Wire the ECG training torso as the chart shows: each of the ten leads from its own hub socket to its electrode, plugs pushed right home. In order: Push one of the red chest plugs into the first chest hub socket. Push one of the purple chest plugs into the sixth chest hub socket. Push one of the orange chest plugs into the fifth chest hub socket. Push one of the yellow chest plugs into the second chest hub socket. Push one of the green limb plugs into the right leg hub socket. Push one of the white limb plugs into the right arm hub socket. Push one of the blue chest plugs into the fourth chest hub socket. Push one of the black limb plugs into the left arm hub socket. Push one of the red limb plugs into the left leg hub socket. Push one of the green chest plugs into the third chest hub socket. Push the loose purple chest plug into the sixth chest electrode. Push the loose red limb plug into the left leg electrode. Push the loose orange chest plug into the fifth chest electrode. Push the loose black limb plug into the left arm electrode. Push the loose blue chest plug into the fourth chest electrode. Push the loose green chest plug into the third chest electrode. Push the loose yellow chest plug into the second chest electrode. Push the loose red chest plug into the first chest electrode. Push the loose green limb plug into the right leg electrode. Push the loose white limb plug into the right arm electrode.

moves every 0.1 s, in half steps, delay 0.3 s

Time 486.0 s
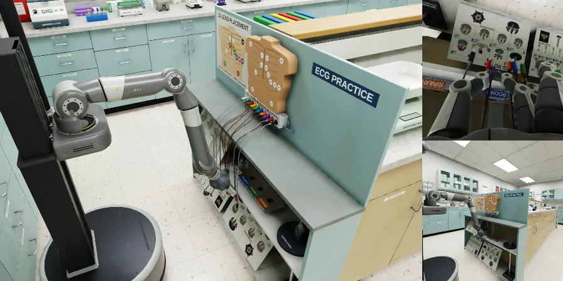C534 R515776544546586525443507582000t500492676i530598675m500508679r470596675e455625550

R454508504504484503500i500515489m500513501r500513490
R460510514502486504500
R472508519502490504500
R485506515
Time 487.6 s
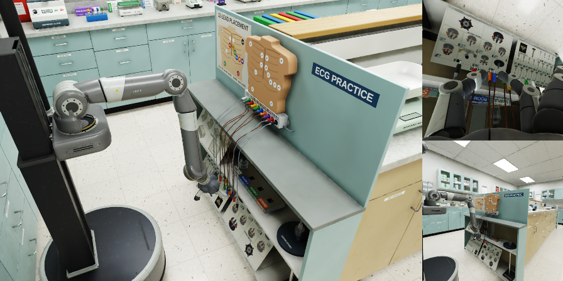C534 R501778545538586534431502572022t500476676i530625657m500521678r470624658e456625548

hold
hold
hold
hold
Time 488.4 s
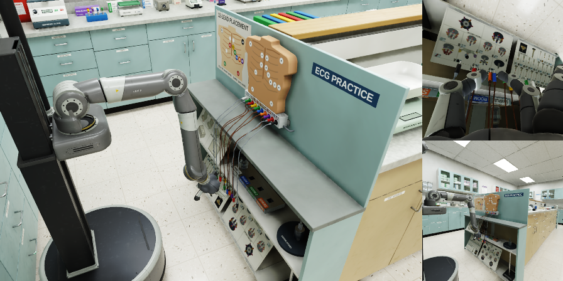C534 R501778545538586534431502572022t500476676i530625657m500521678r470624658e456625548

R536534470
R540538465502500499500
R535534468
R528524476
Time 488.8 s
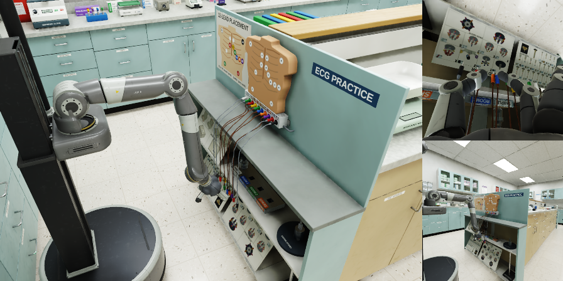C534 R505782543538586534431502572022t500476676i530625657m500521678r470624658e457630543

R514512488
hold
hold
hold
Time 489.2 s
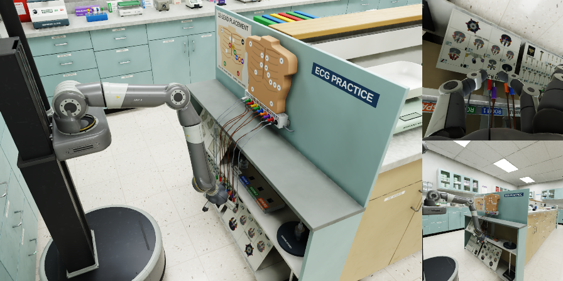C534 R512788536538586535431502572022t500476676i530625657m500521678r470623658e459637537

hold
R510502511500508500500
R518506522500514500500
R522506525500512500500
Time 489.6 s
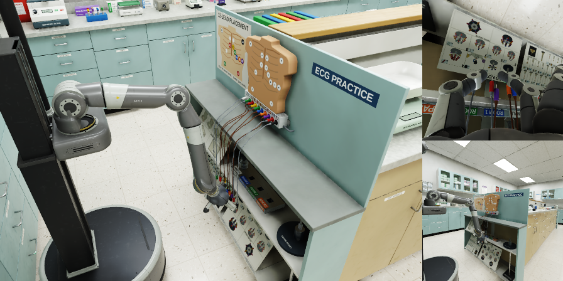C534 R512788536538586535431502572022t500476676i530625657m500521678r470623658e459637537

R521504518500508500500
R520500517
R518500513
R519500501
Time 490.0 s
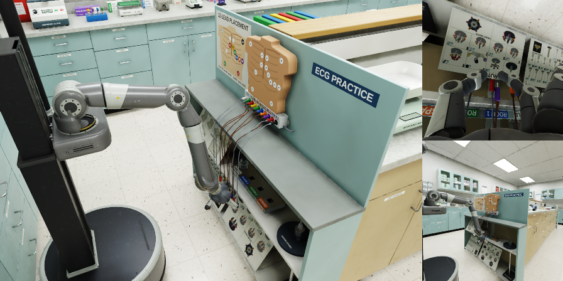C534 R517789541541585532437501578022t500476676i530625657m500521678r470623658e458639540

R517500484
R516498474
R514496470
R511490474
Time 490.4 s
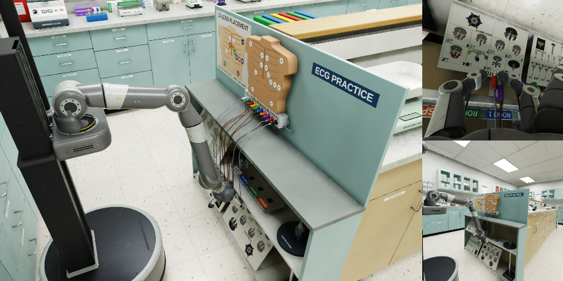C534 R521789541541585531437502578022t500476676i530625657m500521678r470623658e458640539

R509484479
R507480483
R503480489
R502480495
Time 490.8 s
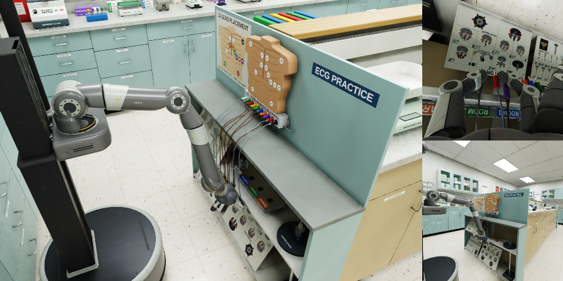C534 R523787535541585532437502578022t500476676i530625657m500521678r470623658e459638535

R501482497
R502488499
hold
hold
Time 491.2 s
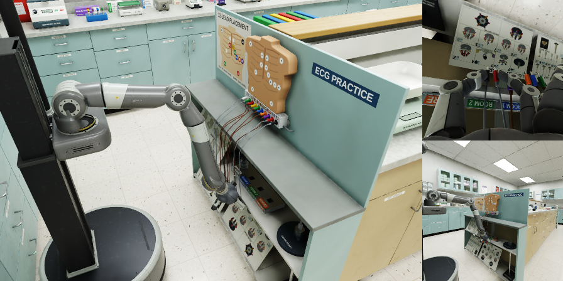C534 R524783534541585532437502578022t500476676i530625657m500521678r470623658e460634534

hold
hold
hold
hold
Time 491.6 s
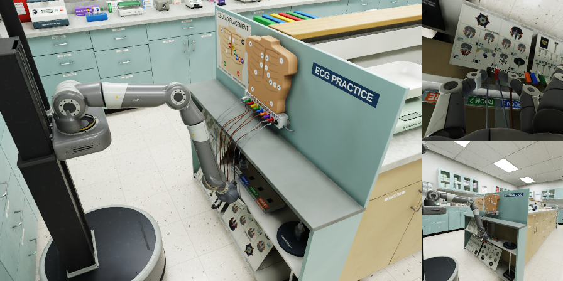C534 R524783534541585532437502578022t500476676i530625657m500521678r470623658e460634534

hold
hold
hold
hold
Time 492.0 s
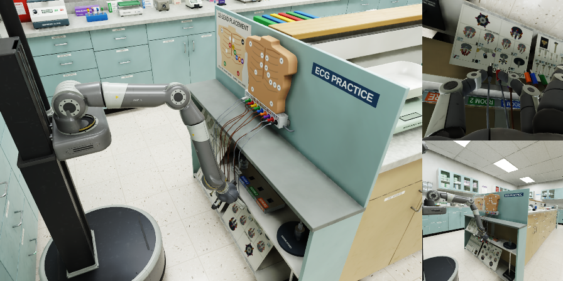C534 R524783534541585532437502578022t500476676i530625657m500521678r470623658e460634534

hold
hold
hold
hold
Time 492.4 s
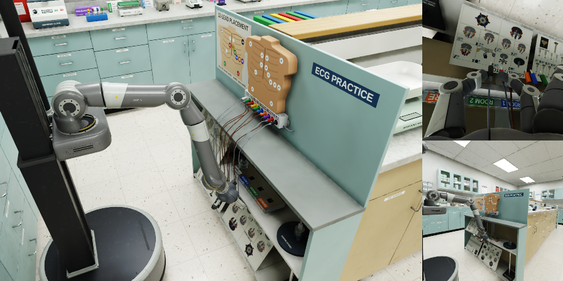C534 R524783534541585532437502578022t500476676i530625657m500521678r470623658e460634534

hold
hold
hold
hold
